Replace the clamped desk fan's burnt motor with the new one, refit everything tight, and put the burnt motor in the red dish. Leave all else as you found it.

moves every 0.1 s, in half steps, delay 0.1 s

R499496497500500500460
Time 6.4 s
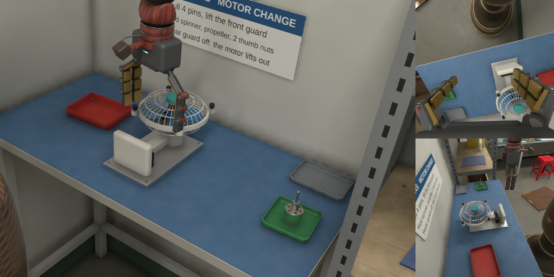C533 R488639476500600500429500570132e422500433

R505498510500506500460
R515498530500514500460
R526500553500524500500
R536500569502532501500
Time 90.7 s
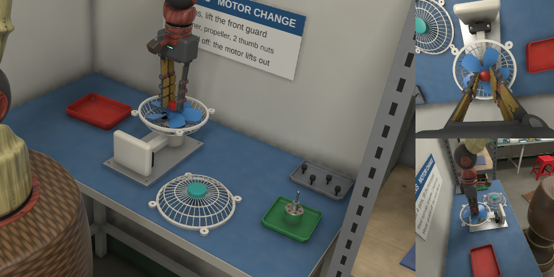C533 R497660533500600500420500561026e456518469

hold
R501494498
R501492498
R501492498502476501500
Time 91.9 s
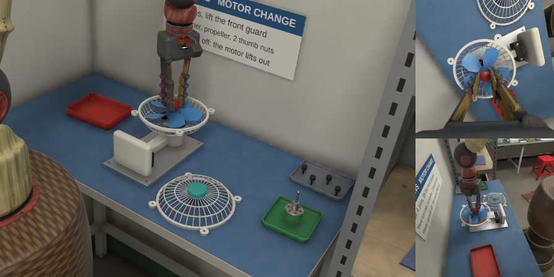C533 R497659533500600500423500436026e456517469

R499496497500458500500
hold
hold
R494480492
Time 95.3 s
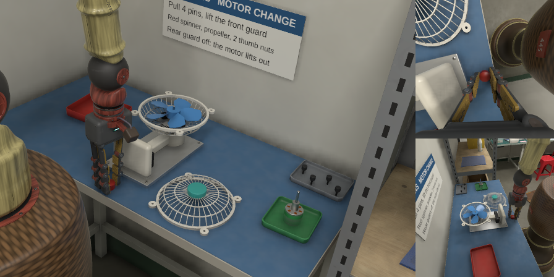C533 R464688484500600500431500428026e449518459

hold
hold
R499498497
R499500497
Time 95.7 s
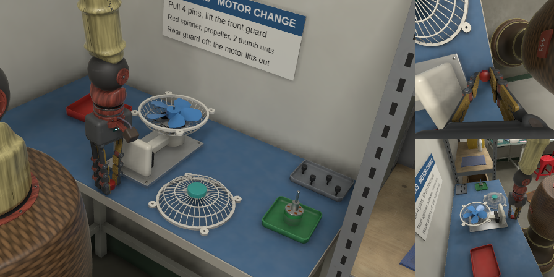C533 R464688484500600500431500428026e450518460

hold
hold
R501498498500500500511
hold
hold
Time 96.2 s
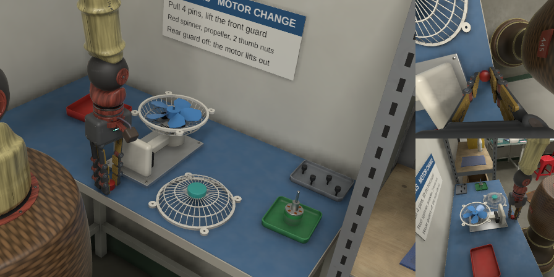C533 R464688484500600500431500428026e450518461

hold
hold
R499498497
R499486497
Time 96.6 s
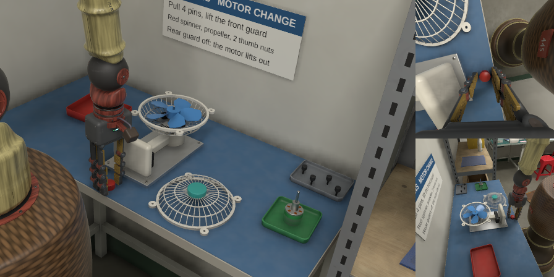C533 R464688484500600500431500428037e450518461

R499464497
R501436498
R501410496
R503398499
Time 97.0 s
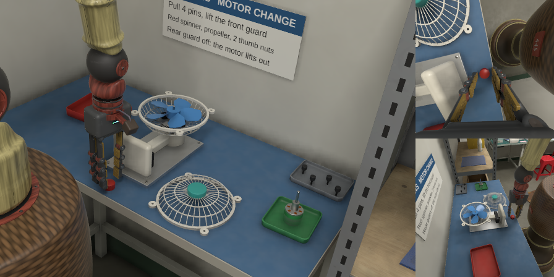C533 R464681484500600500431500428037e446513455

R504400506
R519420525500500500507
R539450553499498502500
R553474575497496501500
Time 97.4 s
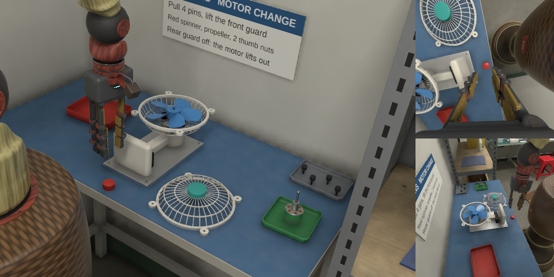C533 R465661486501600501431501428037e438502441

R559484588
R559484588500496500500
R558484585
R558484583503496499500
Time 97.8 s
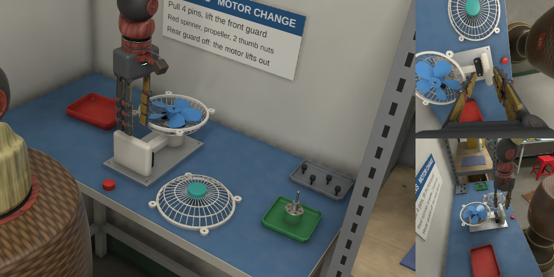C533 R477657504499600499433499426044e444505450

R560486586
R558490585503496499500
R557496581
R546506564503498499500
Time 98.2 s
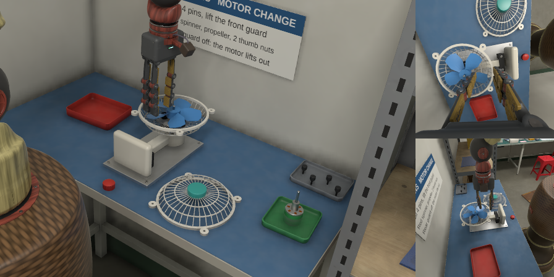C533 R490655523499600499435499424044e451510462

R529516539
R513516517
hold
hold
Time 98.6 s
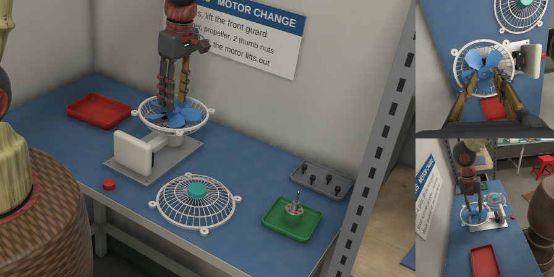C533 R497658534500600500435499424044e456516469

hold
hold
hold
hold
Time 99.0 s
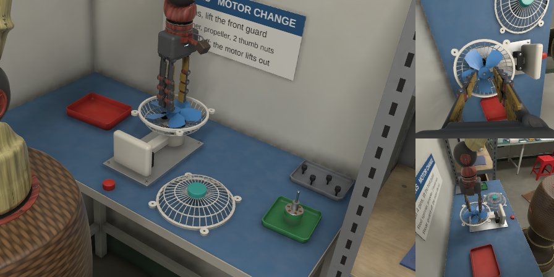C533 R497658533500600500435500424044e456516469

hold
hold
hold
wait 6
R499512497500498500500
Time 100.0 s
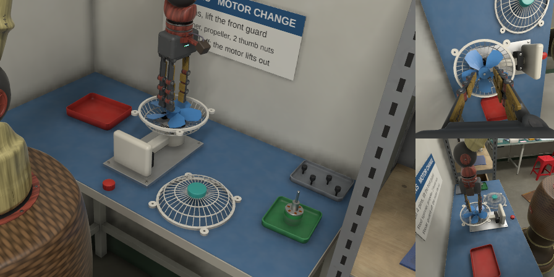C533 R497658534500600500435500424044e456516469

R500524500500496500500
R501520498
R501506498
hold
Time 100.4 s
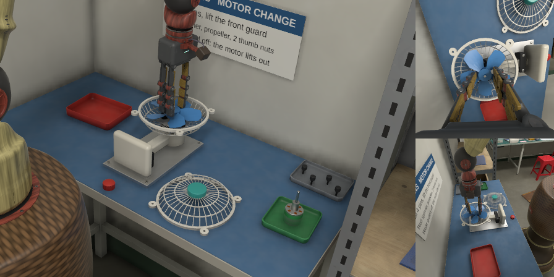C533 R497662534500600500437500422044e457518471

hold
hold
R499498497500500500460
R499498497500500500490
R501498498500500500490
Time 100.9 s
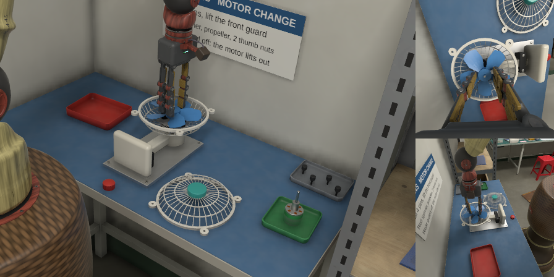C533 R497662534500600500437500422044e457518471

R501498498500500500460
R499498497500500500461
hold
hold
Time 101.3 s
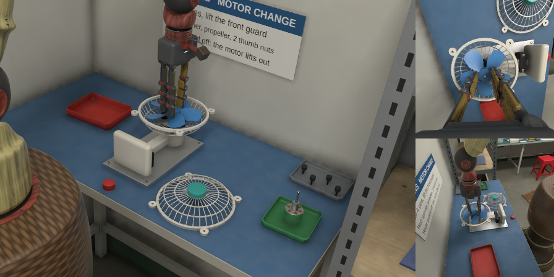C533 R497662534500600500437500423034e457518471

hold
hold
hold
R501490496
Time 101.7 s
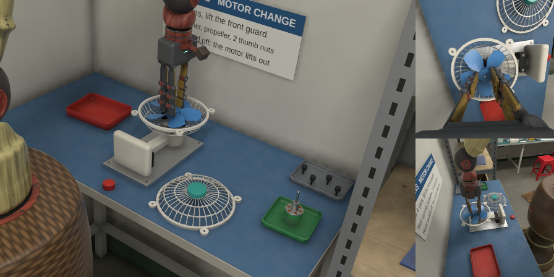C533 R497662534500600500437500422033e457518471

R501478496
R501466498
R499460497
R497458497
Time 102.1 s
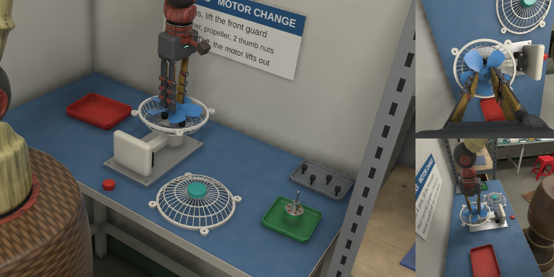C533 R497658534500600500437500422033e456516470

R495456496
R475462494
R443478487
R416492480
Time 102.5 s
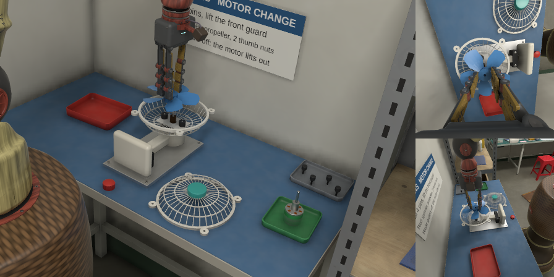C533 R493650533500600500437500422033e453512466

R400498478
R396502477
R396508477
R396510477
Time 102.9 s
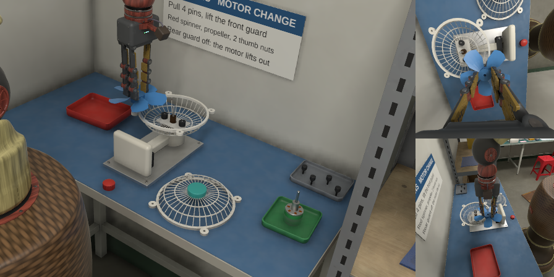C533 R471651529501600500437501423033e443508461

R395510479
R398520478
R408538479
R432564483
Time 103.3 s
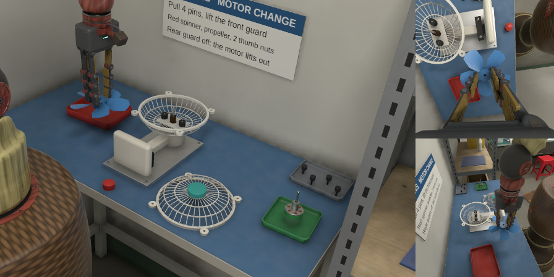C533 R449655525501600500437501423033e433506459

R461588489
R485598495
R495594496
R499574497
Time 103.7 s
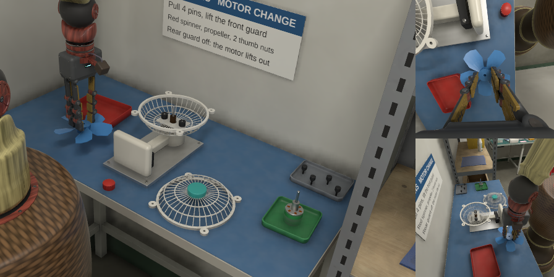C533 R441674523500600499437499422033e431514469

R499548496
R499524496
R499508496
hold
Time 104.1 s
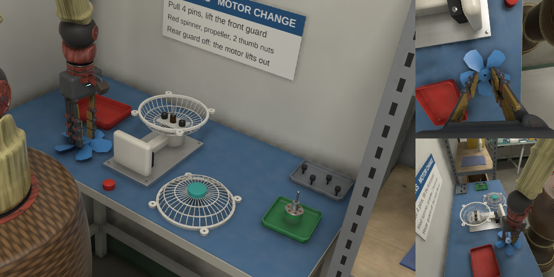C533 R441684523500600500437500422033e433521477

hold
hold
R501498498
R503498499
hold
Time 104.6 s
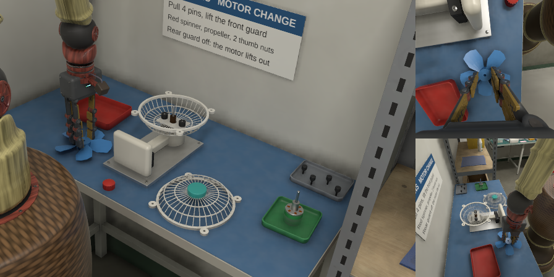C533 R441684523500600500437500422033e433521477

hold
hold
R499496497500500500510
hold
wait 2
